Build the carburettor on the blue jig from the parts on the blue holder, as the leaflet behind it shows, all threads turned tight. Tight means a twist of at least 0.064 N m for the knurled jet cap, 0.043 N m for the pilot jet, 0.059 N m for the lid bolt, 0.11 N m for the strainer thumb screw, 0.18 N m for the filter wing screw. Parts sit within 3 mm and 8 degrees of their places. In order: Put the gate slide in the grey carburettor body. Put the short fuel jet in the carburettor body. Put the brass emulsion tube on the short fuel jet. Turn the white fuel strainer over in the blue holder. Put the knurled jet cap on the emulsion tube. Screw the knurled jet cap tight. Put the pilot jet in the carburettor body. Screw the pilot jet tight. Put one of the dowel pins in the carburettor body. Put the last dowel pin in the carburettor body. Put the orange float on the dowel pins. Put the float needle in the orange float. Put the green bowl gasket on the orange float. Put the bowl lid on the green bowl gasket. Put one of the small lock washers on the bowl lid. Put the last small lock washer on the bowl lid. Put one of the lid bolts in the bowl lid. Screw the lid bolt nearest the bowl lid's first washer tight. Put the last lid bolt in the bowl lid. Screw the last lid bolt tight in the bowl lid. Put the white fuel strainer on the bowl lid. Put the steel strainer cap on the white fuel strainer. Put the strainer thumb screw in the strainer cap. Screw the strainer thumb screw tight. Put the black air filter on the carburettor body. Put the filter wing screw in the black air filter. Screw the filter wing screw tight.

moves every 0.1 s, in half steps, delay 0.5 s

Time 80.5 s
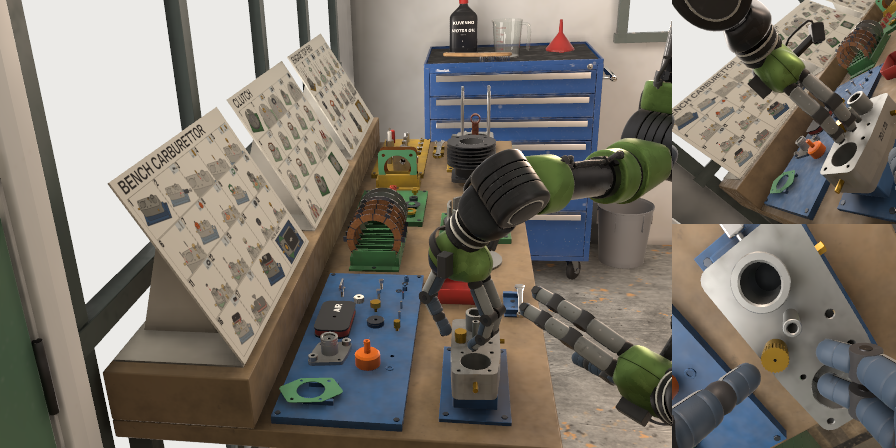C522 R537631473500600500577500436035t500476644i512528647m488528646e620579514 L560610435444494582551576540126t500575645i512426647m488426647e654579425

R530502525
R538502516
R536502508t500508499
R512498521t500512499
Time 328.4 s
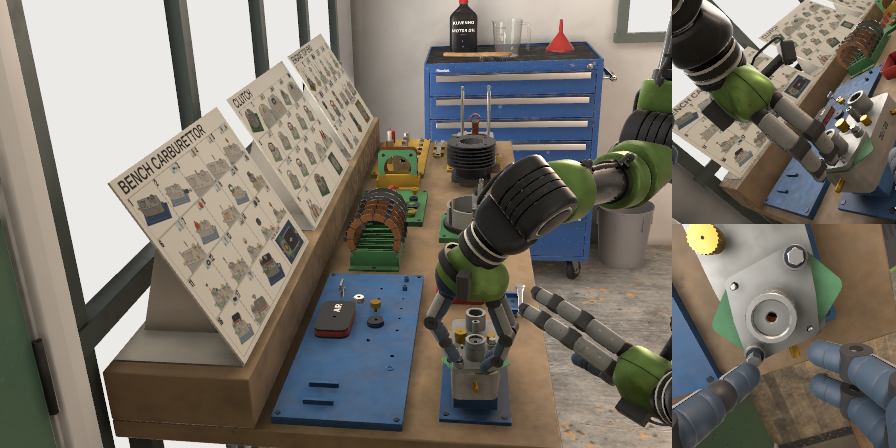C522 R538628455500600500591500458030t500475646i512523647m488523647e616578507 L560610435444494582551576540126t500575645i512426647m488426647e654579425

R476502459t500501500
R483502471t500499500
hold
hold
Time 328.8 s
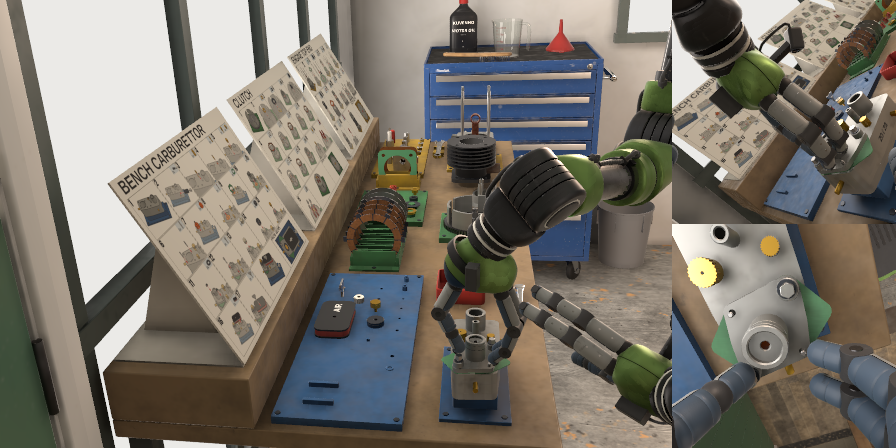C522 R541627458500600500591500458031t500475646i512523647m488523647e619579510 L560610435444494583551576540126t500575645i512426647m488426647e654579426

hold
hold
R505506509
R507512517
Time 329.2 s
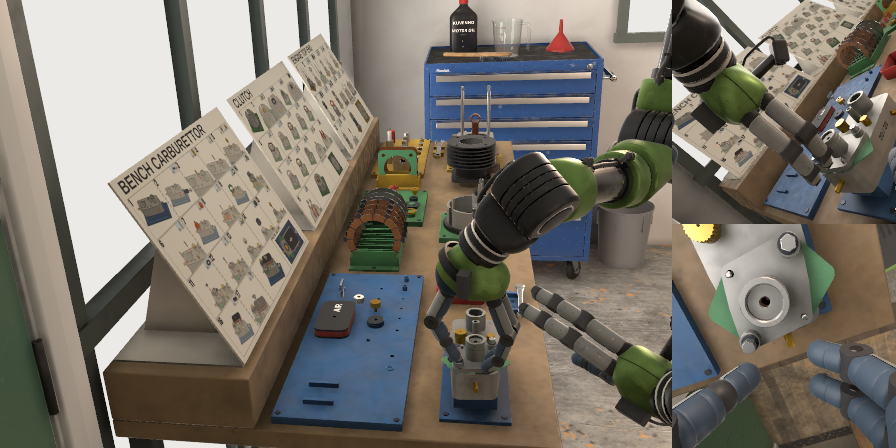C522 R537627452500600500591500458029t500477645i512523647m488523647e615577505 L560610435444494582551576540126t500575645i512426647m488426647e654579425

R508514527
R509508533
R520504527
R531500522
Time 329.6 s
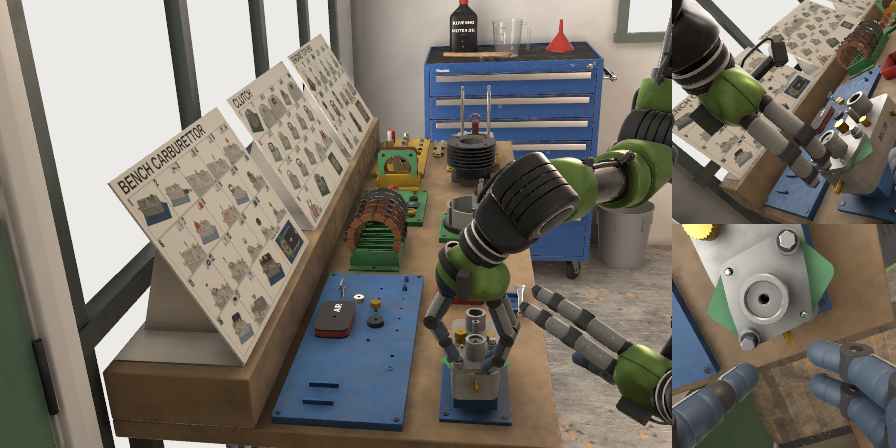C522 R537627452500600500591500458030t500476645i512523647m488523647e615577505 L560610435444494583551576540126t500575645i512426647m488426647e654579426

R528492519
R514484513t500504500
R492488488t500506500
R477496463
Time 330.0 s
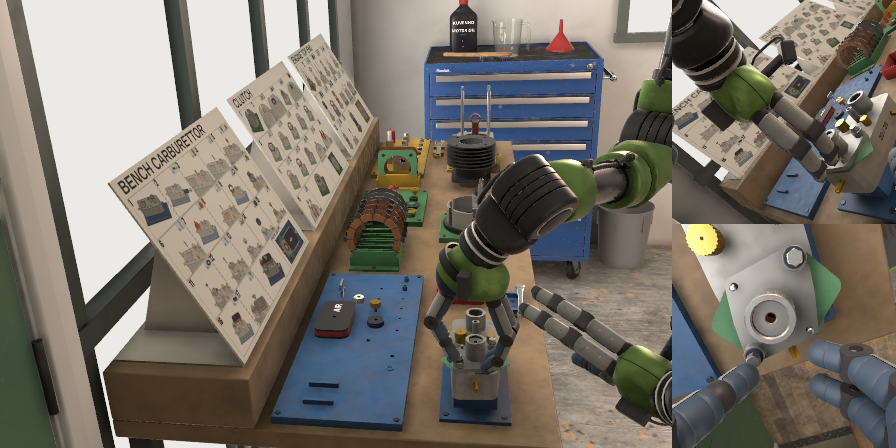C522 R538628455500600500591500458030t500475645i512523647m488523647e616578507 L560610435444494582551576540126t500575645i512426647m488426647e654579426

R479508464t500501500
R490516486t500499500
R500516515
R507508531
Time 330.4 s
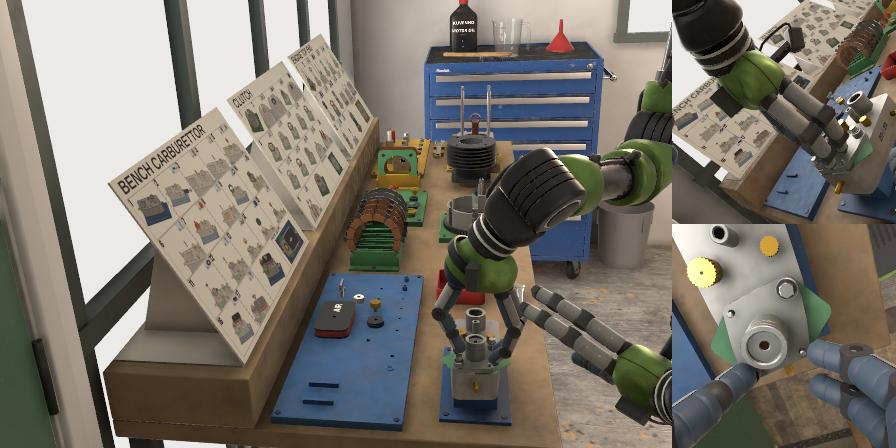C522 R541627458500600500591500458031t500475646i512523647m488523647e619579510 L560610435444494583551576540126t500575645i512426647m488426647e654579426

R520502527
R531500522
R528490517
R515482510t500505499
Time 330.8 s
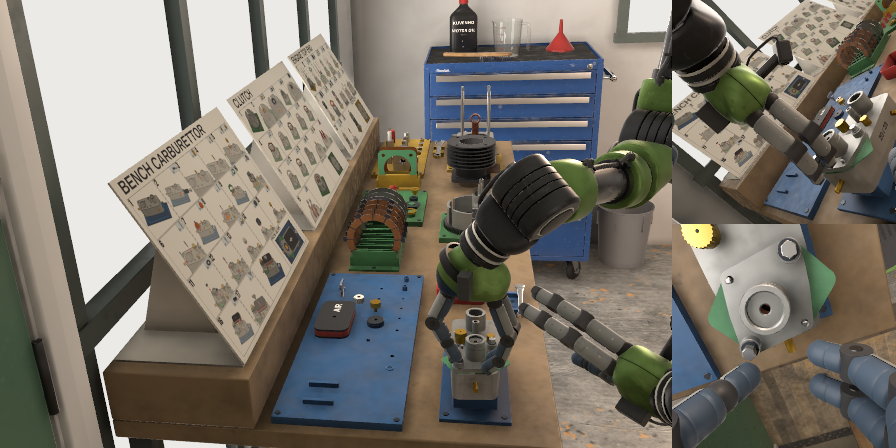C522 R538628454500600500591500458029t500477646i512523647m488523647e616577506 L560610435444494582551576540126t500575645i512426647m488426647e654579425

R494486485t500507499
R477496463t500504499
R477510465t500501500
R488516487t500499500
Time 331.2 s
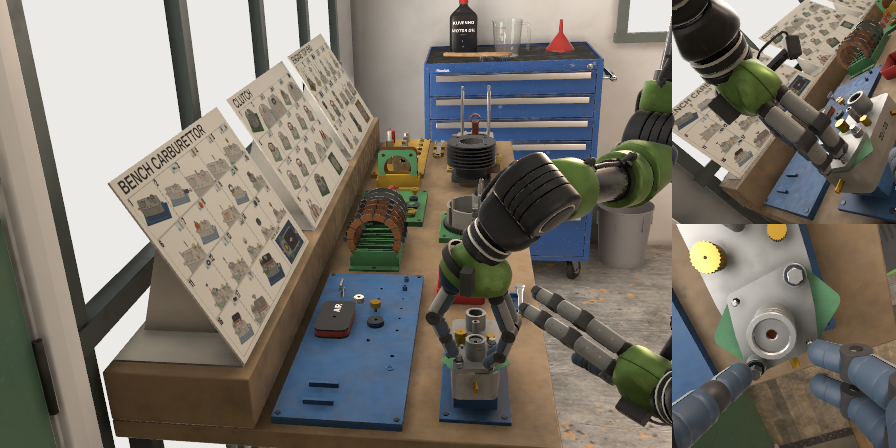C522 R539628457499600500591501458035t500471646i512523647m488523647e618578509 L560610435444494583551576540126t500575645i512426647m488426647e654579426

R500516515
R509508531
R520502527
R533500522
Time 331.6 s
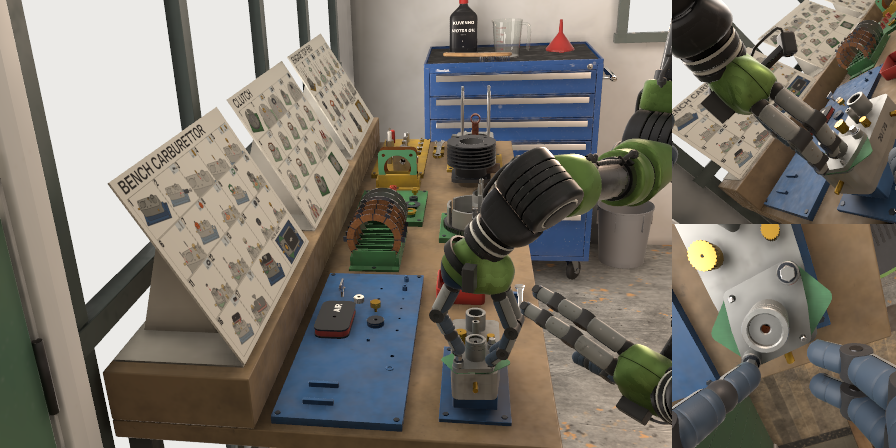C522 R539627455500600500591500458029t500477645i512523647m488523647e618578508 L560610435444494582551576540126t500575645i512426647m488426647e654579426

R528490517
R516480512t500505499
R494484485t500508499
R477496463
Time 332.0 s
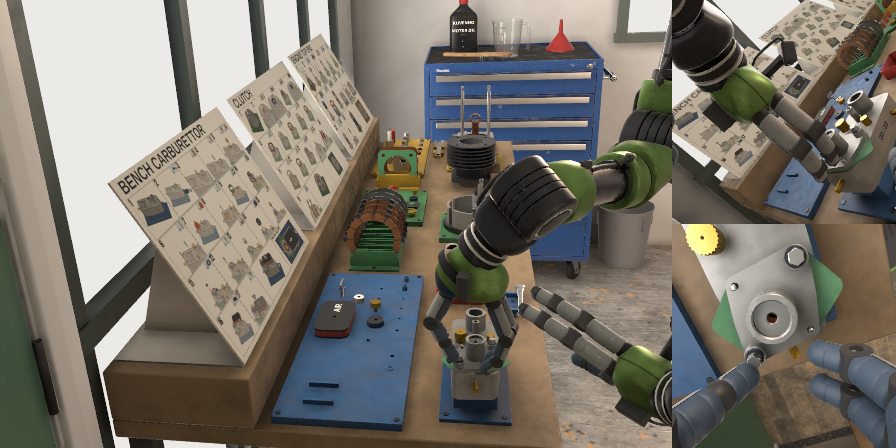C522 R538629455500600500591500458031t500475646i512523647m488523647e616578507 L560610435444494582551576540126t500575645i512426647m488426647e654579425

R477510465t500501500
R488516487t500499500
R500516515
R508508529
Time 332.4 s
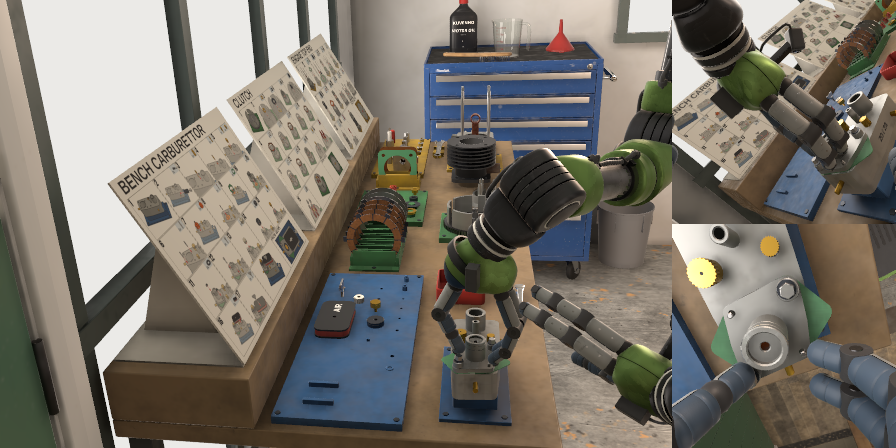C522 R541627458500600500591500458030t500475645i512523647m488523647e619579509 L560610435444494583551576540126t500575645i512426647m488426647e654579426

R520502527t500499500
R531500522
R528490519
R516482512t500504500
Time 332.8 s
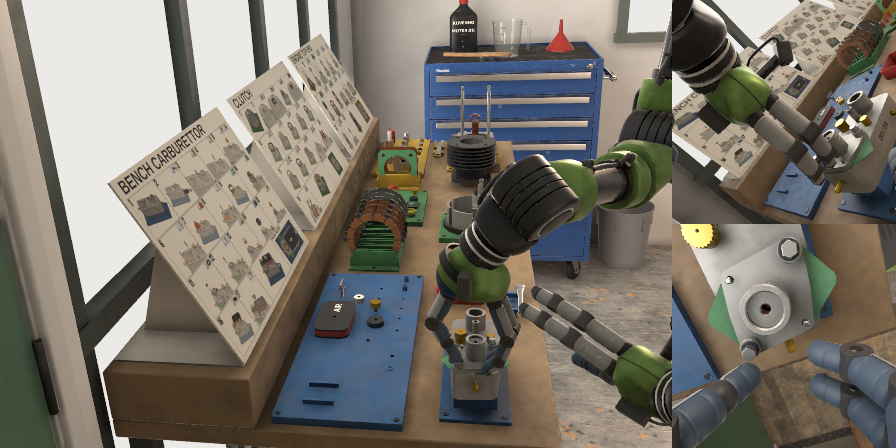C522 R538628454500600500591500458029t500477645i512523647m488523647e616577506 L560610435444494582551576540126t500575645i512426647m488426647e654579425

R494486487t500506499
R477496463
R477510465t500501500
R488516487
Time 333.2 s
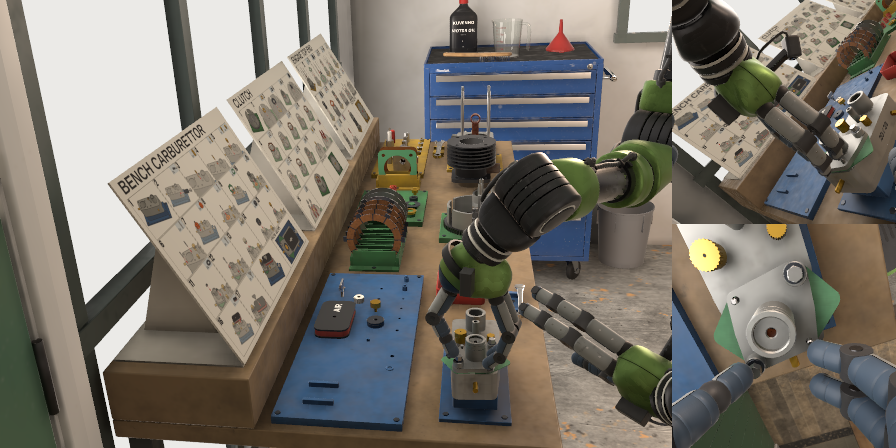C522 R539628457499600500591501458035t500471646i512523647m488523647e618578509 L560610435444494583551576540126t500575645i512426647m488426647e654579426

R500514515
R509508531t500499500
R520502527
R531500522
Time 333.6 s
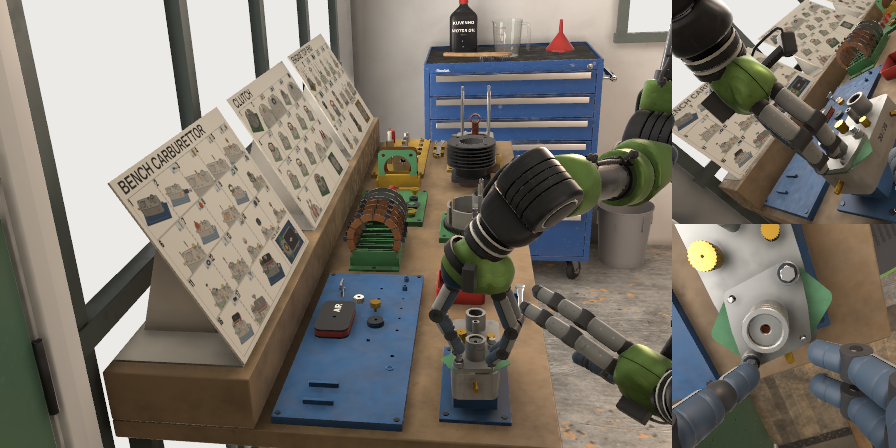C522 R539627455500600500591500458029t500477645i512523647m488523647e618578508 L560610435444494583551576540126t500575645i512426647m488426647e654579426

R528492517t500502500
R516482512
R494486485t500506499
R477496463t500504499
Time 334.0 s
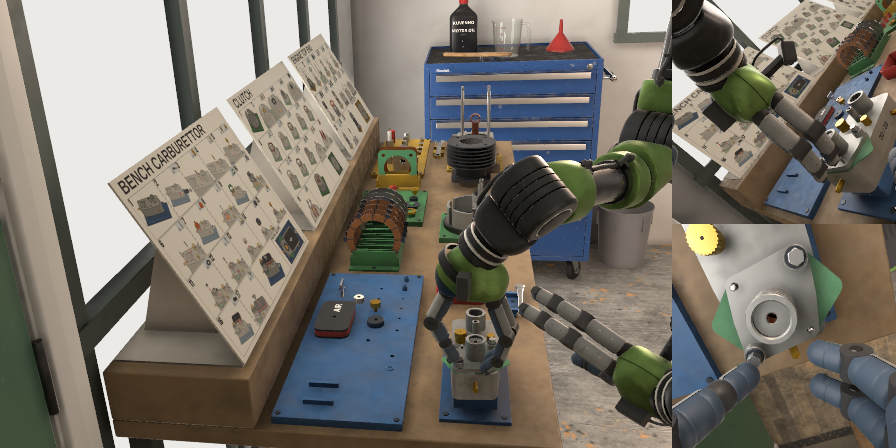C522 R538628455500600500591500458031t500475646i512523647m488523647e616578507 L560610435444494582551576540126t500575645i512426647m488426647e654579425

R477510465t500501500
R488516487
R500514515
R509508531t500499500
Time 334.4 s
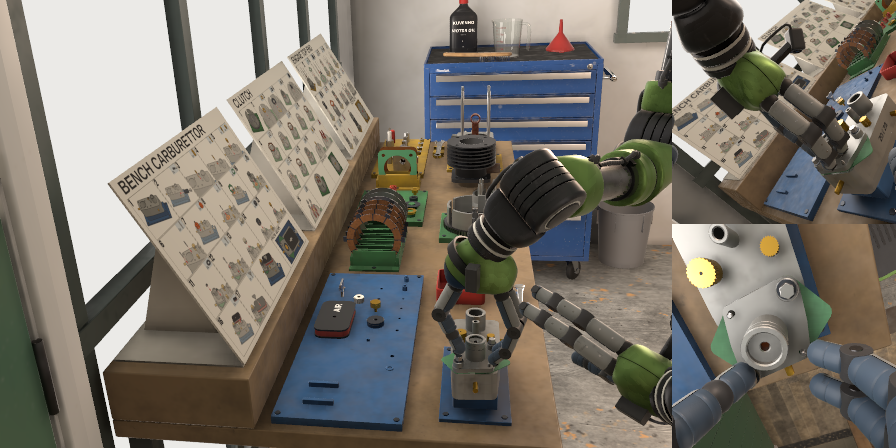C522 R541627458500600500591500458031t500475646i512523647m488523647e619579510 L560610435444494583551576540126t500575645i512426647m488426647e654579426

R520502527
R531500522
R528490517
R516482512t500505499
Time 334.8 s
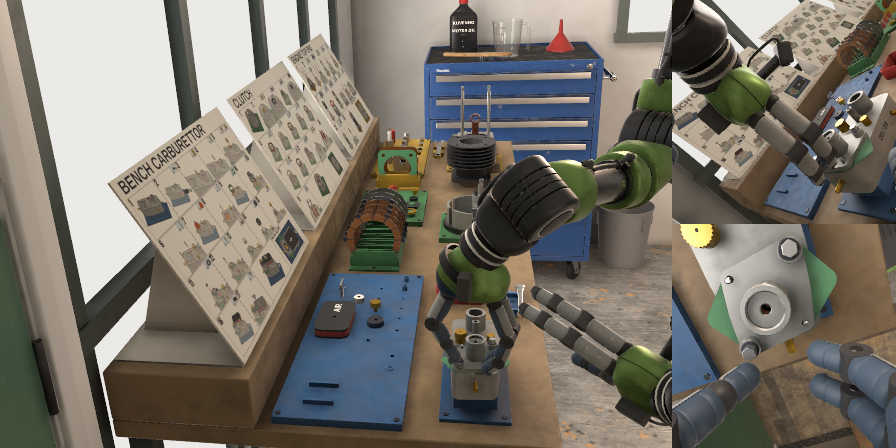C522 R538628454500600500591500458029t500476646i512523647m488523647e616577506 L560610435444494582551576540126t500575645i512426647m488426647e654579425

R494486485t500507499
R477496463
R477508465t500501500
R488516487t500499500
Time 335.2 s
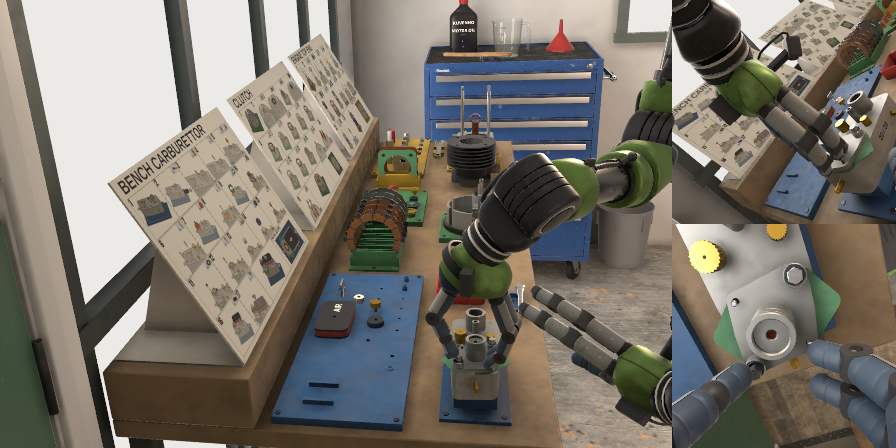C522 R539628457499600500591501458035t500471646i512523647m488523647e618578509 L560610435444494583551576540126t500575645i512426647m488426647e654579426

R500514515
R509508531
R520502527
R531500522
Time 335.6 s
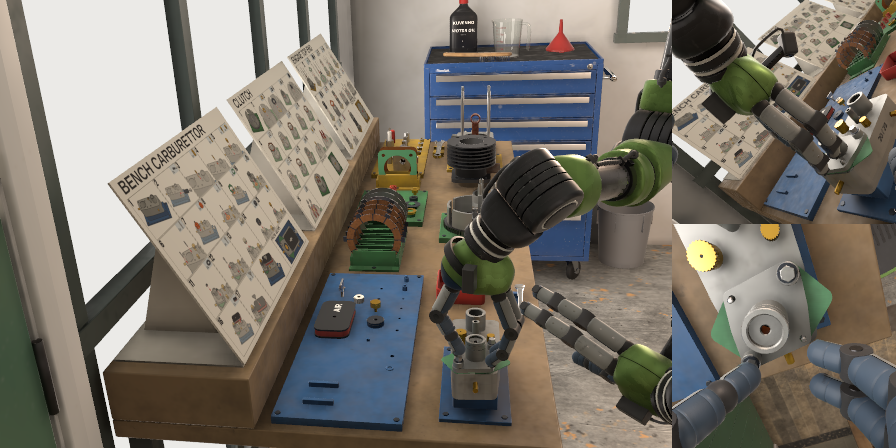C522 R539627455500600500591500458028t500477645i512523647m488523647e618578508 L560610435444494582551576540126t500575645i512426647m488426647e654579426

R528492517
R516484512
R494488487t500505500
R477496463
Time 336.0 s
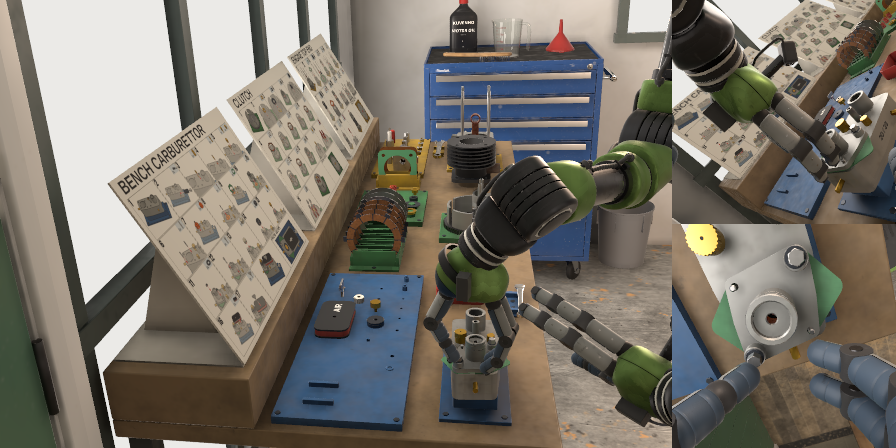C522 R538629455500600500591500458030t500476645i512523647m488523647e616578507 L560610435444494582551576540126t500575645i512426647m488426647e654579425

R477508465t500501500
R488516487
R500516515t500498500
R509508531t500499500
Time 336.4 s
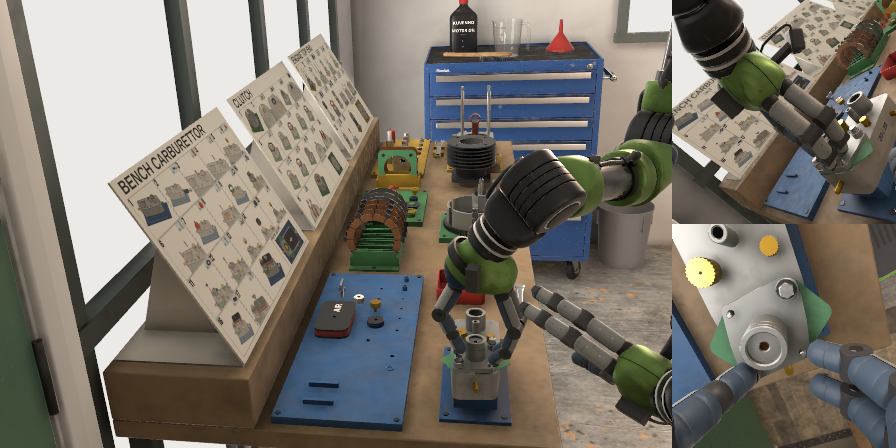C522 R541627458500600500591500458031t500475645i512523647m488523647e619579510 L560610435444494583551576540126t500575645i512426647m488426647e654579426

R520502527
R531500522
R528492519
R516484512
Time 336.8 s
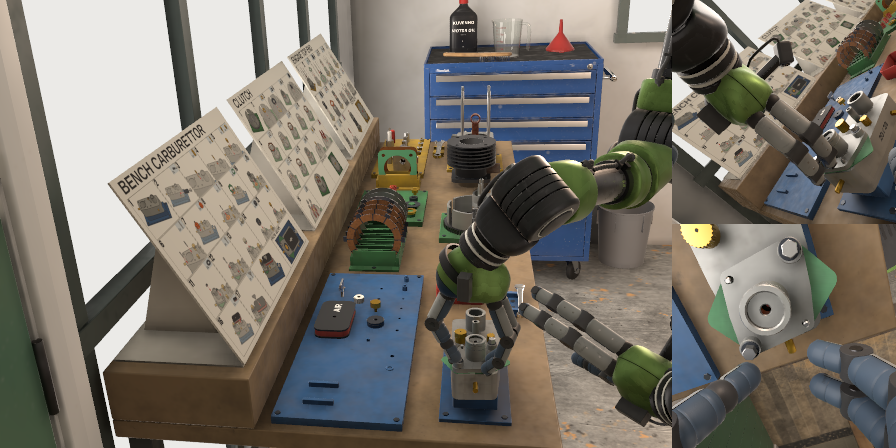C522 R538629454500600500591500458029t500477645i512523647m488523647e616577506 L560610435444494583551576540126t500575645i512426647m488426647e654579425

R494488487t500505500
R477496463
R476502459t500501500
hold
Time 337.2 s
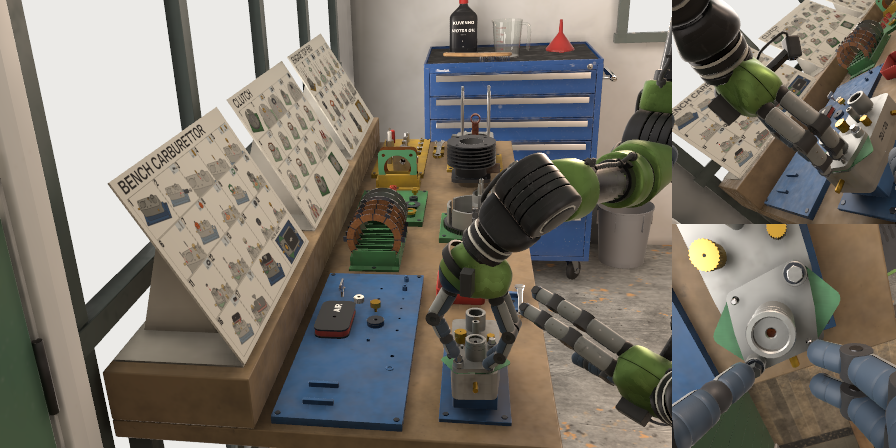C522 R539628457499600500591501458034t500472646i512523647m488523647e618578509 L560610435444494583551576540126t500575645i512426647m488426647e654579426

R494502487t500499500
hold
hold
hold
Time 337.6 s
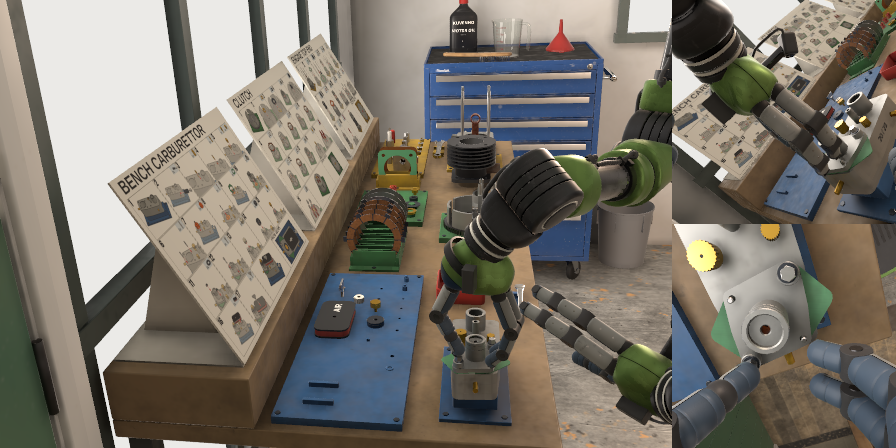C522 R538627454500600500591500458029t500477646i512523647m488523647e616577506 L560610435444494583551576540126t500575645i512426647m488426647e654579425

R505506509
R505512517
R508512527
R509506533
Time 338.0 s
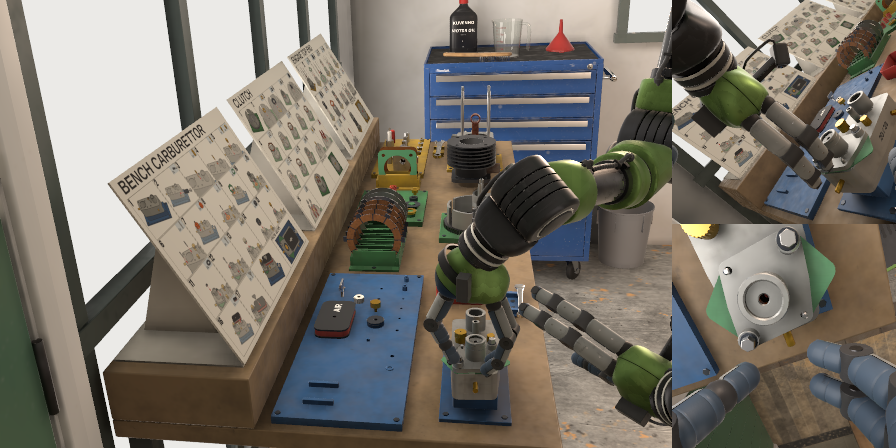C522 R537628452500600500591500458030t500476646i512523647m488523647e615577505 L560610435444494583551576540126t500575645i512426647m488426647e654579425

R520502527
R531500522
R528492519
R517484514t500504499
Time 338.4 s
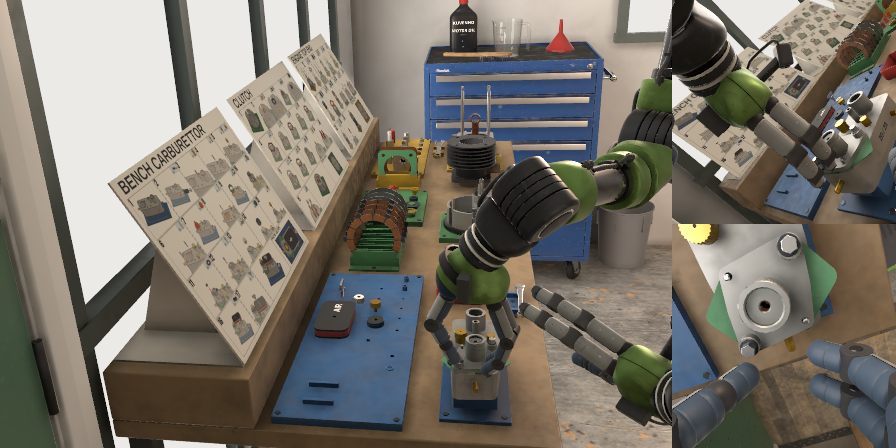C522 R538629453500600500591500458030t500476646i512523647m488523647e615577506 L560610435444494582551576540126t500575645i512426647m488426647e654579426

R494488487t500506499
R477498463
R477510465t500501500
R490516486
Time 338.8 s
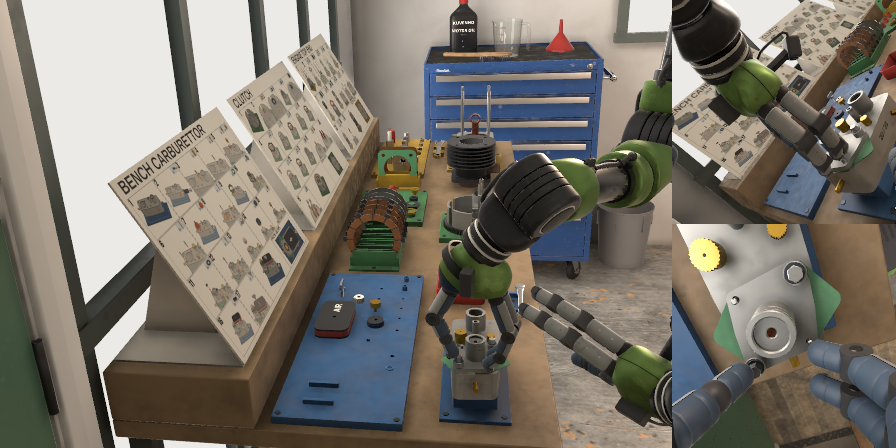C522 R540628457499600500591501458035t500471646i512523647m488523647e619579509 L560610435444494583551576540126t500575645i512426647m488426647e654579426

R500514515t500499501
R508508529t500499500
R520502527
R533500522
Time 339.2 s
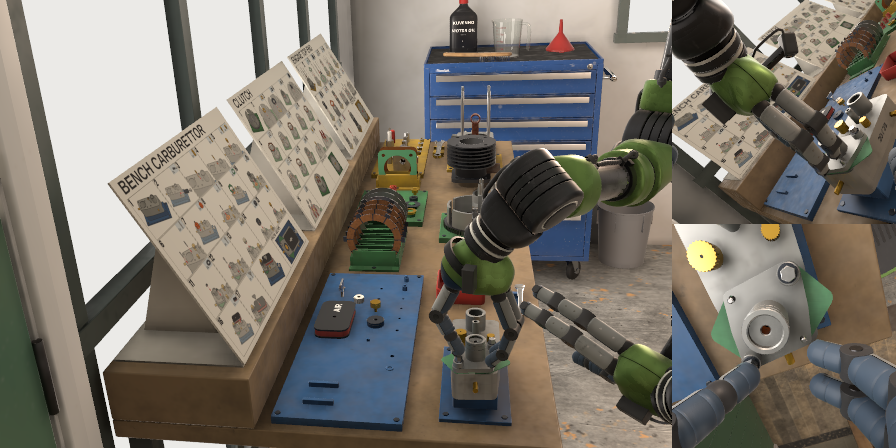C522 R539627455500600500591500458029t500477645i512523647m488523647e618578508 L560610435444494582551576540126t500575645i512426647m488426647e654579426

R528492519
R517480516
R505472511t500507499
R500470506t500505500i500496500m500496500
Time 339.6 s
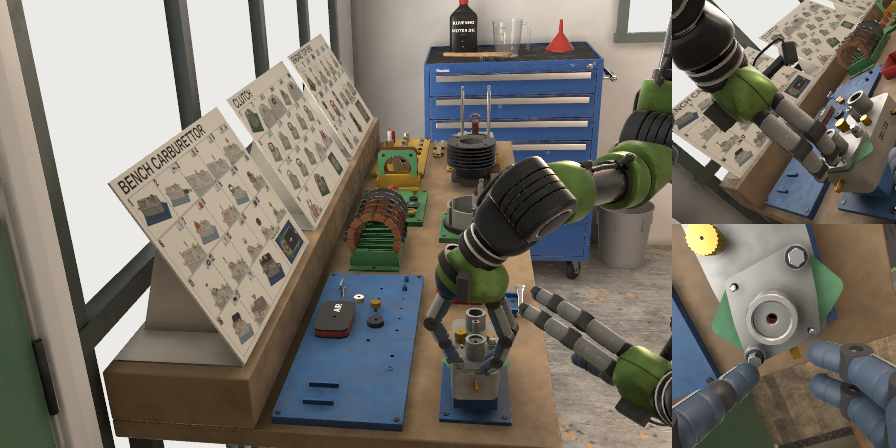C522 R538629455500600500591500458031t500475646i512523647m488523647e616578507 L560610435444494582551576540126t500575645i512426647m488426647e654579425

R496476499500502494500t500505500i500495500m500495500
R493484496501506487500t500504500i500495500m500495500
R488488493500510477500t500505500i500495500m500495500
R487492491498514471500t500505500i500495500m500495500
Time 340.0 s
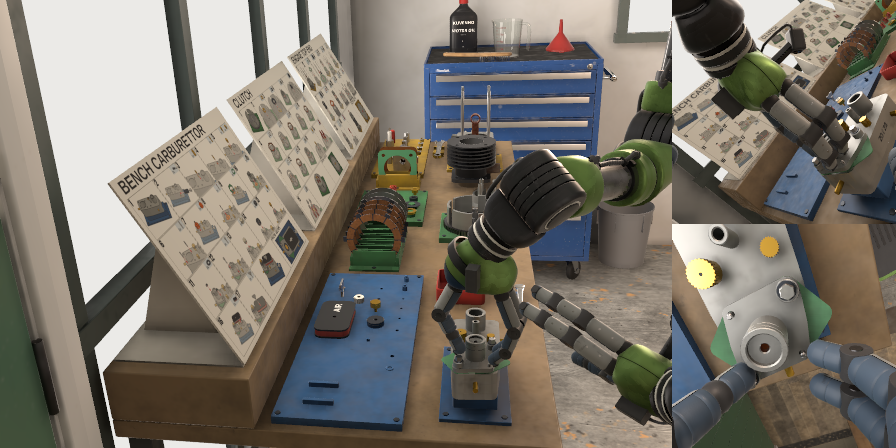C522 R541627458500600500591500458031t500475645i512523647m488523647e619579510 L560610435444494583551576540126t500575645i512426647m488426647e654579426

R485494490498516465500t500501500i500499500m500499500
R487496489498518463500t500506498i500495498m500495498
R485498490500518463500t500502500i500499500m500498500
R485500490500518463500t500505499i500496499m500496499
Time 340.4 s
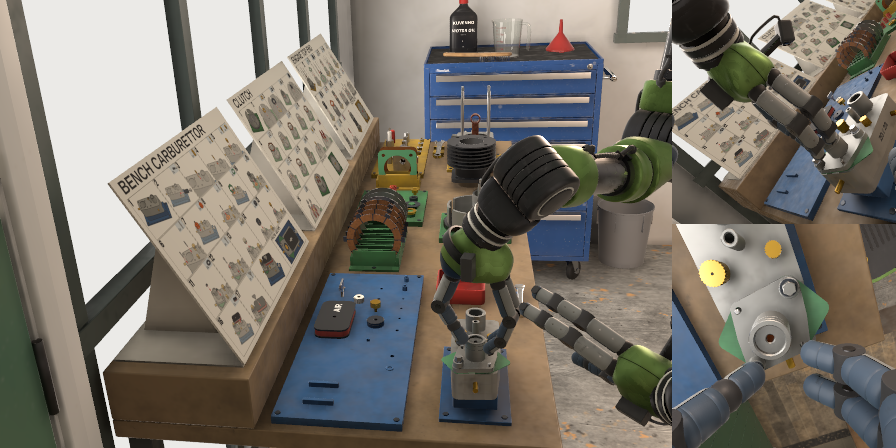C522 R540624458505600500589495456020t500481645i512518647m488518647e616578508 L560610435444494583551576540126t500575645i512426647m488426647e654579425

R485500490500518463500t500508497i500493498m500494498
R485500490498518463500t500499501i500500501m500501501
R485502490497516470500i500502501m500502501
R487506491498512478500
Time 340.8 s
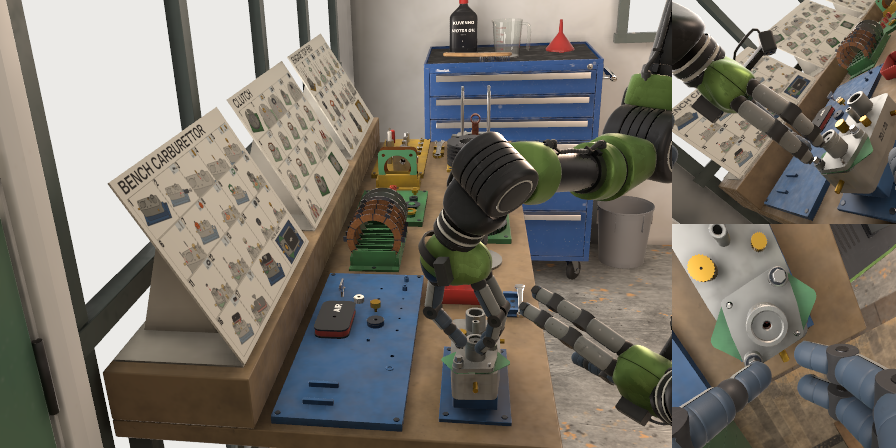C522 R538623456521598498584481449012t500485645i512514646m488514646e609575503 L560610435444494582551576540126t500575645i512426647m488426647e654579425

R492504494
hold
R500500500
hold
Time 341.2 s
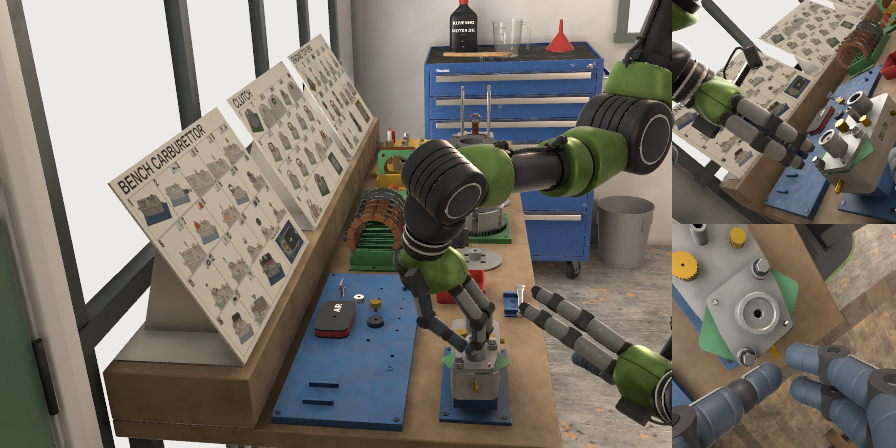C522 R536623454540591495573465441005t500489644i512511646m488511646e598569498 L560610435444494582551576540126t500575645i512426647m488426647e654579426

R501498502500500500500
hold
R502498501500498500500
R504500501500488500500
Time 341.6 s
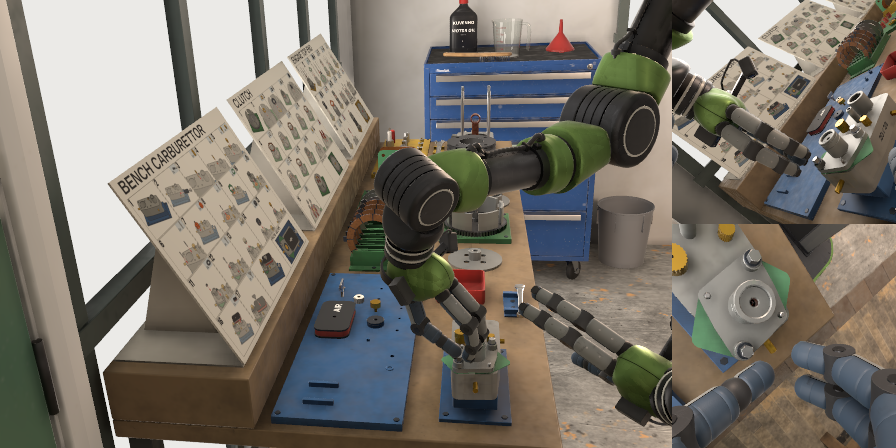C522 R534624453547588493567459439011t500485646i512513647m488514646e592566495 L560610435444494583551576540126t500575645i512426647m488426647e654579426

R506502500500474500500
R508504500500464500500
R508504500500460500500
R510504499500458500500
R508504500500458500500
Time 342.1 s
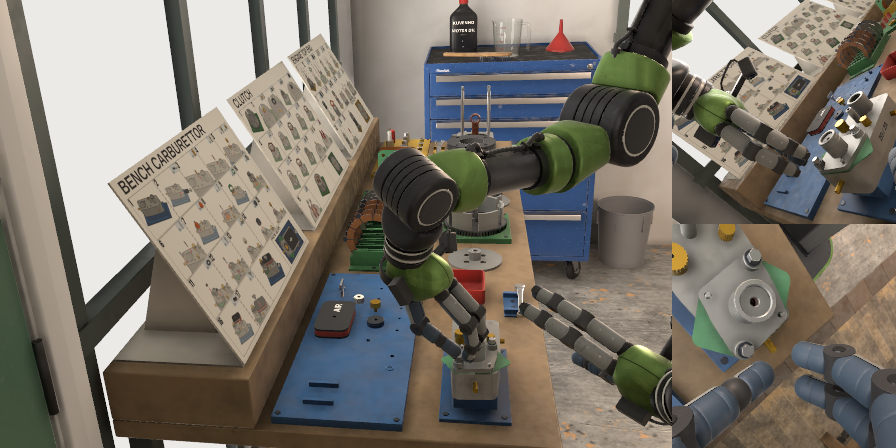C522 R534624453547588493567459439011t500485646i512513647m488514646e591565495 L560610435444494583551576540126t500575645i512426647m488426647e654579426

R510504499500458500500
R508504500500460500500
R507508502500470500500
R506512507
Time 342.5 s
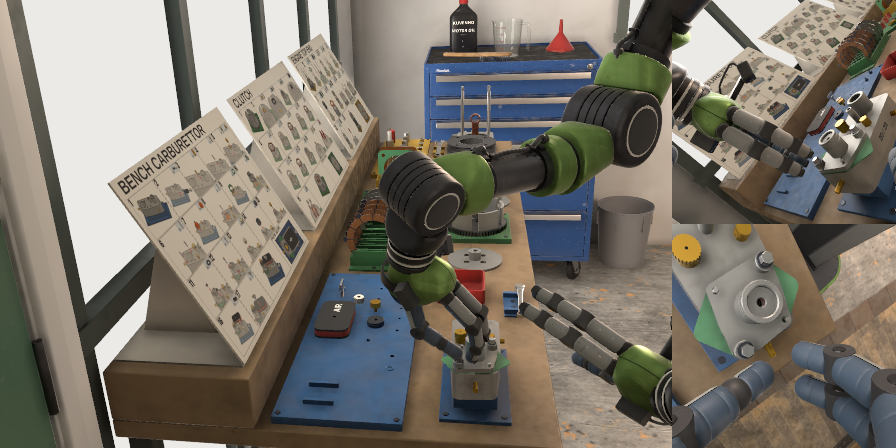C522 R535625453548588500576459450011t500485646i512513647m488514646e592565494 L560610435444494583551576540126t500575645i512426647m488426647e654579426

R506512513
R506508519
R507502523
R505500526500502500500
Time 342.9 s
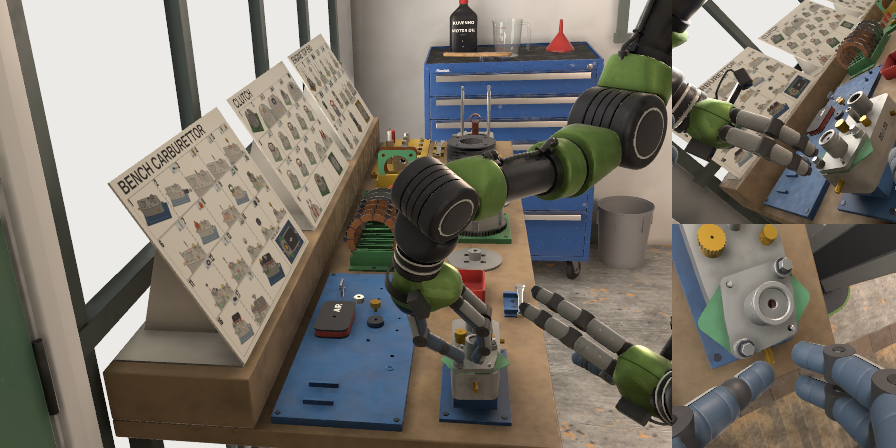C522 R536626453547588511585459468011t500485646i512513647m488514646e594566493 L560610435444494583551576540126t500575645i512426647m488426647e654579426

R503500524500516500500
R499502525502532499500t500498500
R497500524502546499500
R498500523504552499500t500497501
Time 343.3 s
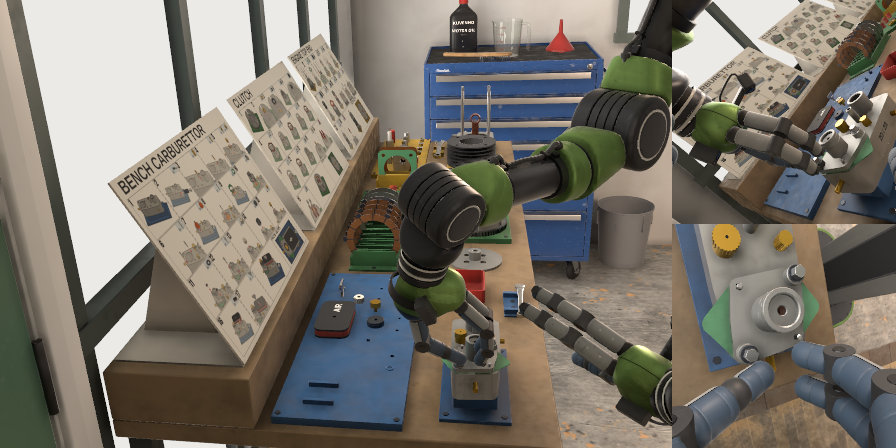C522 R537627454546588515587459475011t500486646i512513647m488514646e595567494 L560610435444494583551576540126t500575645i512426647m488426647e654579426

R500500523504554499500t500495501
R502498522504554499500t500494502
R504498522504554499500
R506498521505554496500t500493502
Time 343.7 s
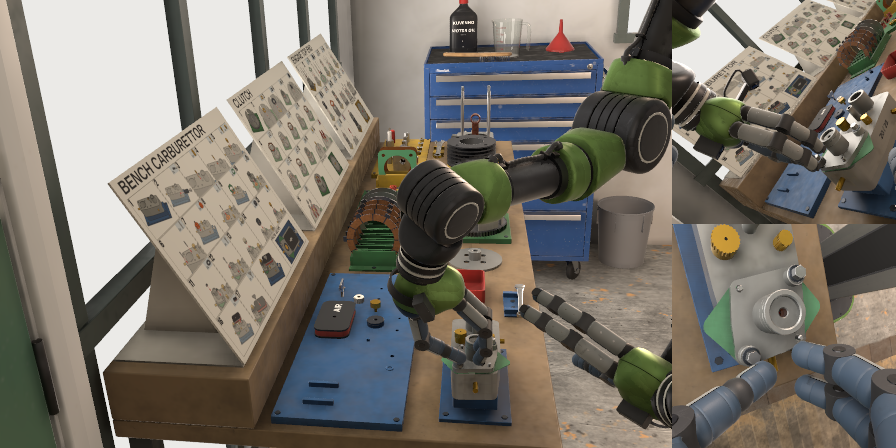C522 R536627455546588511586459471009t500487645i512513647m488514646e596568496 L560611434444494582551576540126t500575645i512426647m488426647e654579425

R506498521505554496500t500492502
R509500523505556496500
R511500522505556496500t500491503
R511500522505556496500
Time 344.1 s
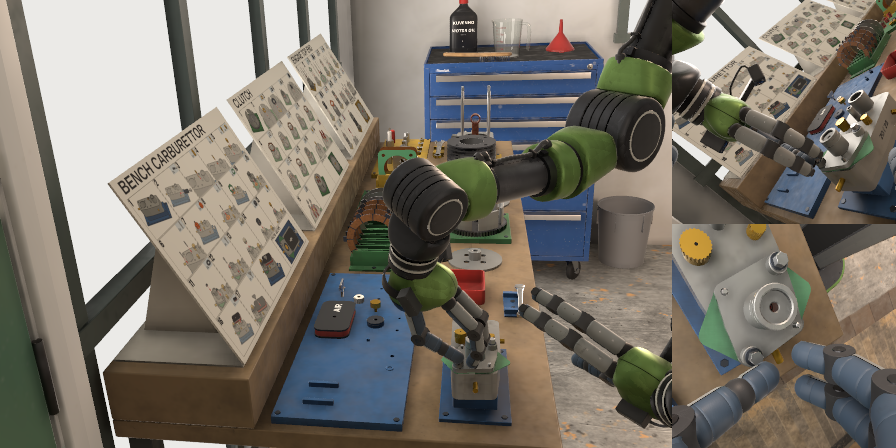C522 R535628454547588496574458447008t500488644i512513647m488514646e594567497 L560611434444494582551576540126t500575645i512426647m488426647e654579426

R512500521505554496500t500490503
R514500521505554494500t500490503
R516500520505554494500t500489503
R516500520505552494500
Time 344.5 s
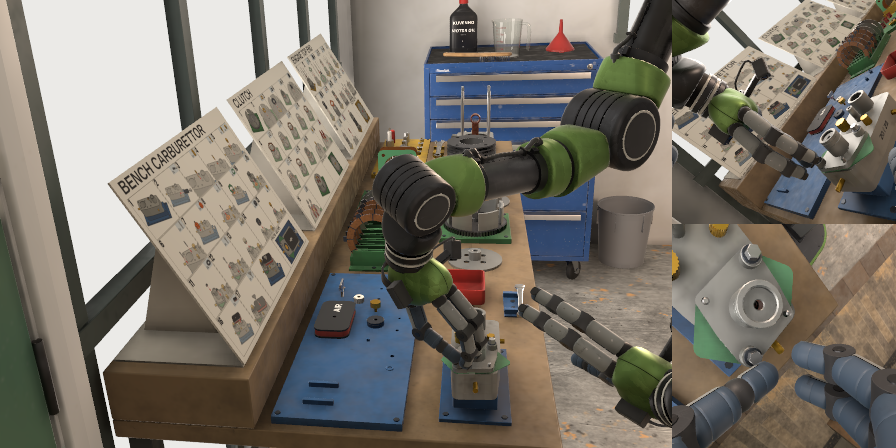C522 R534627454545588484559458431009t500488644i512513647m488514646e593567498 L560611434444494582551576540126t500575645i512426647m488426647e654578426

R518500518505540494500t500489503
Rt500488503
hold
Rt500487503
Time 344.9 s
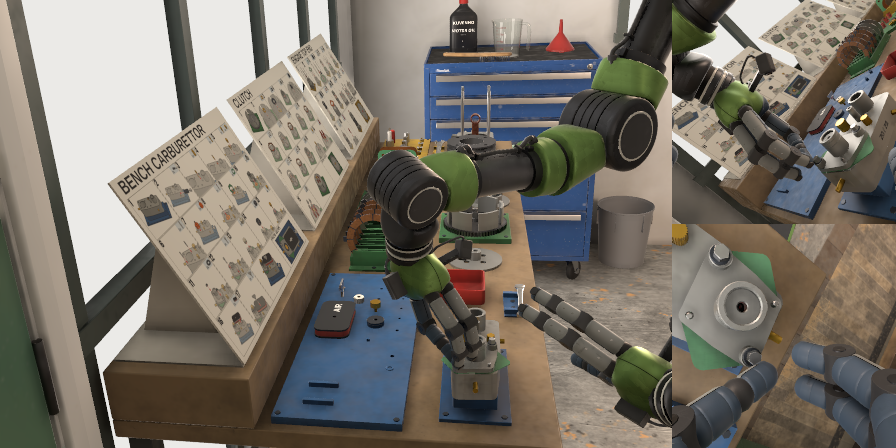C522 R533627455537588471534458416009t500487645i512513647m488514646e594568501 L560611434444494583551576540126t500575645i512426647m488426647e654578426

hold
Rt500487503
R521502515t500486503
R510502507
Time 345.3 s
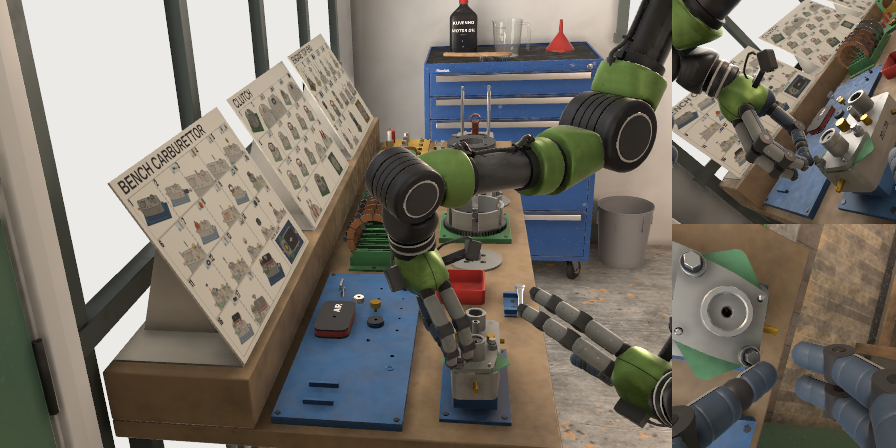C522 R532627455531588465518458411009t500487645i512513647m488514646e594569502 L560611435444494583551576540126t500575645i512426647m488426647e654578426

R498500501
R498496499503494495500t500486503
R498490499503486495500
R501486498501476498500
R501482496501470498500t500495501
R501486496500476500500t500506499
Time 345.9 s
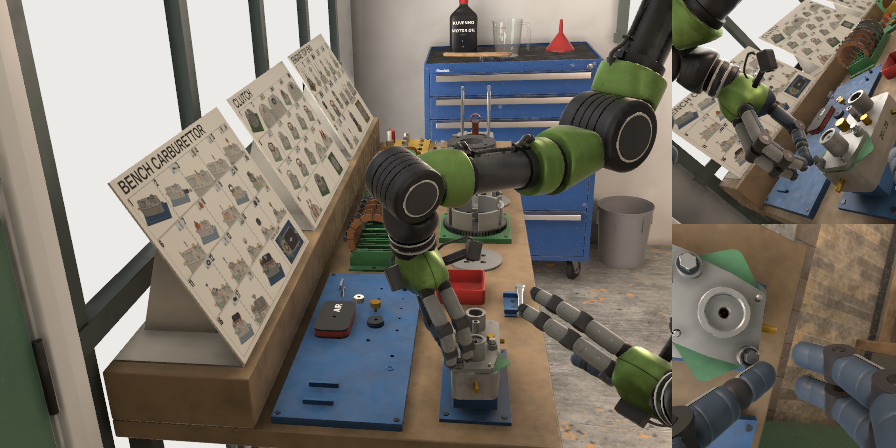C522 R532627455531588464517458411010t500486645i512513647m488514646e594569502 L560611434444494582551576540126t500575645i512426647m488426647e654578426

Rt500510498
Rt500510498
Rt500507498
hold
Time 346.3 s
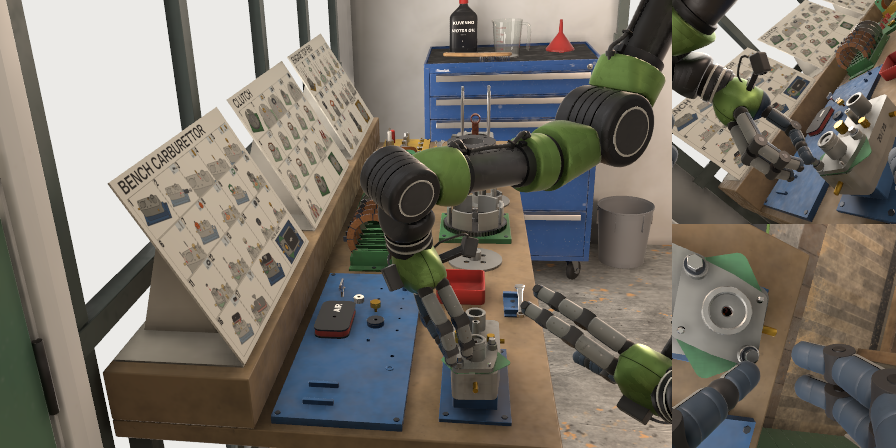C522 R532626455535588467521459411022t500474648i512513647m488514646e591567500 L561610435444494583551576540126t500575645i512426647m488426647e654579426

hold
R502490506504496505500
R501482510505492511500
R499478513510488520500
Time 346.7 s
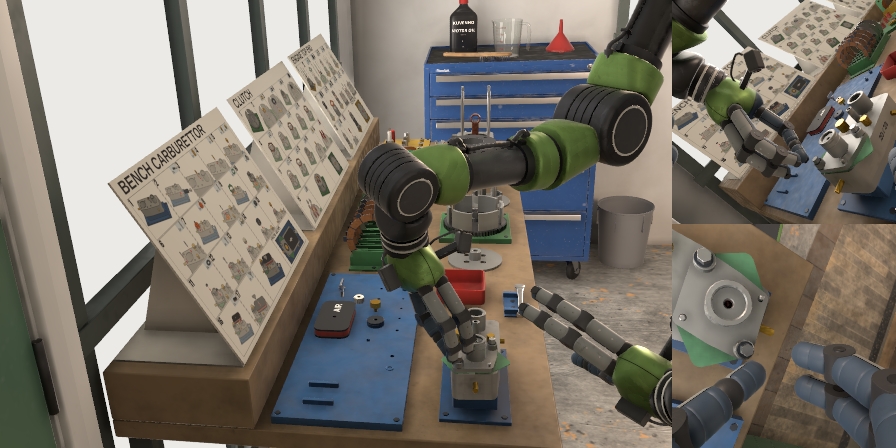C522 R532624454538588471530459414015t500481646i512513647m488514646e590566499 L560610435444494583551576540126t500575645i512426647m488426647e654579426

R498476515514484525500
R499478517517480530500
R499478517518478532500
R501482516518478532500
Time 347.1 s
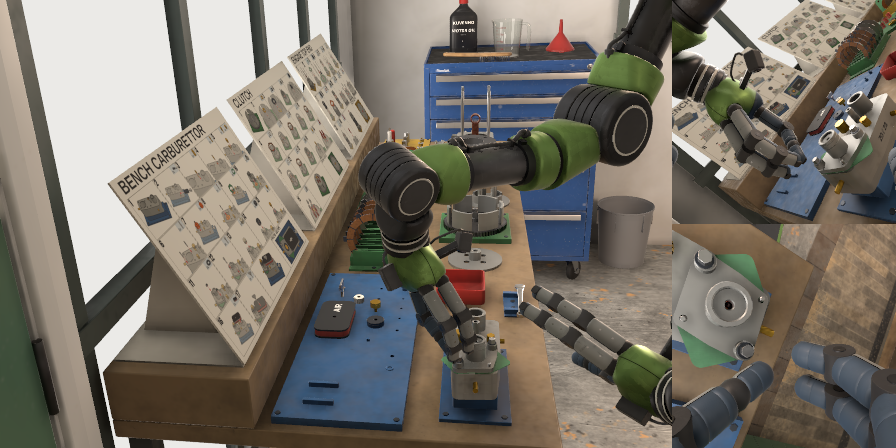C522 R532624454538588472531459414012t500485645i512513647m488514646e590566498 L560610435444494583551576540126t500575645i512426647m488426647e654579426

R499482517518478534500
R499482517518478534500
R499482519518478532500
R499486519516482527500
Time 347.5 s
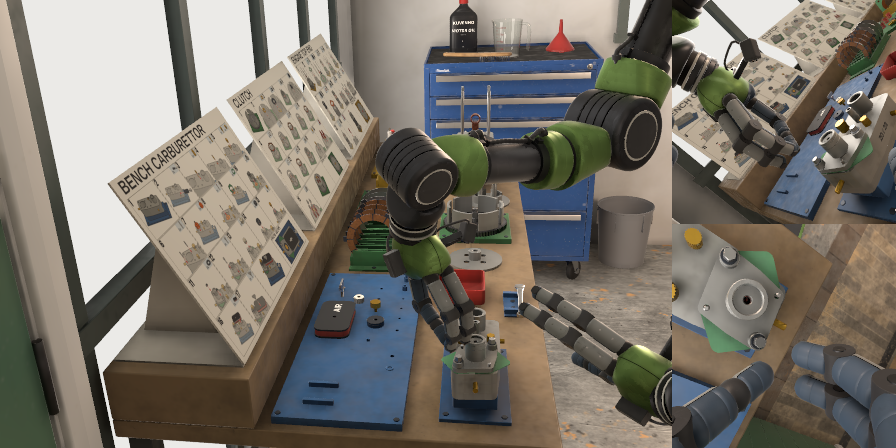C522 R531621456529594480542469415012t500485645i512514647m488514646e595568499 L560610435444494583551576540126t500575645i512426647m488426647e654579426

R499490519512486521500
hold
hold
hold
